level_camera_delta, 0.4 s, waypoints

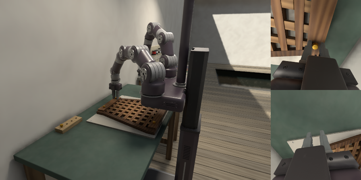R 81 436 1440, 0 100 0, 92 0 -39, 25. L -157 510 1268, 0 100 0, -92 0 39, 25. Base. Camera 566, 0 33 94, 100 -1 0

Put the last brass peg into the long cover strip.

R500500500500499500500 L493482488499500500504 B500500500
